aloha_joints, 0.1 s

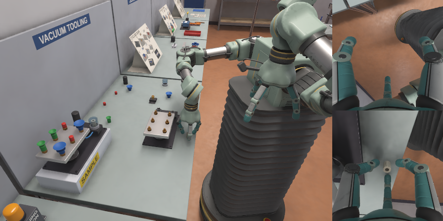R joints 84 5 -96 97 -128 102 98, 427 61 26, 0 0 -100, -80 60 0, 43, tips 0 -30 147, 25 15 146, -25 15 146. L joints 134 68 -85 127 -110 152 -84, 268 327 346, 0 0 -100, 0 -100 0, 142, tips 0 82 147, 71 -41 147, -71 -41 147. Torso joints 372. Base. Camera 611 817 700, -8 -81 -57, -100 10 1
[2.337, 1.193, -1.483, 2.213, -1.918, 2.650, -1.472, 1.00, 0.000, 0.082, 0.147, 0.071, -0.041, 0.147, -0.071, -0.041, 0.147, 1.465, 0.086, -1.671, 1.685, -2.242, 1.776, 1.705, 0.30, 0.000, -0.030, 0.147, 0.025, 0.015, 0.146, -0.025, 0.015, 0.146, 0.372, 0.000, 0.000, 0.000]

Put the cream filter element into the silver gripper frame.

[2.337, 1.193, -1.483, 2.213, -1.918, 2.650, -1.471, 1.00, 0.000, 0.082, 0.147, 0.071, -0.041, 0.147, -0.071, -0.041, 0.147, 1.456, 0.085, -1.676, 1.682, -2.250, 1.769, 1.708, 0.30, 0.000, -0.029, 0.146, 0.026, 0.014, 0.146, -0.026, 0.014, 0.146, 0.372, 0.000, 0.000, 0.000]
